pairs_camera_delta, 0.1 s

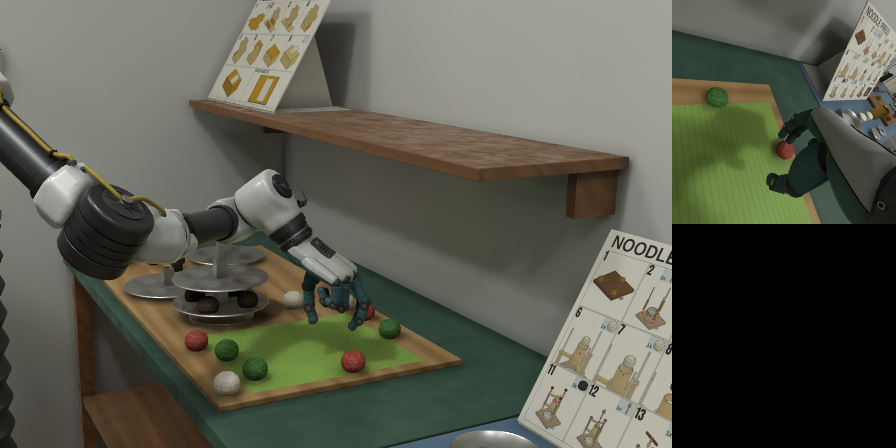R -4 150 1413, 0 96 28, 96 8 -27, 52, tips 15 13 125, 24 80 125, 7 80 125, -10 40 66, -22 39 60. Base. Camera 540, 1 -98 -22

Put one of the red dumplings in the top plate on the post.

position x=+26 y=+14 z=-28 rotation rx=-2.9 ry=+5.2 rz=+1.8 grip=+1 thumb thumb_x=+0 thumb_y=-1 thumb_z=+0 index index_x=+0 index_y=+0 index_z=+0 middle middle_x=+0 middle_y=+0 middle_z=+0 ring ring_x=+0 ring_y=+0 ring_z=+0 little little_x=+1 little_y=+1 little_z=-1 | base forward=+0 left=+0 turn_left=+0.0
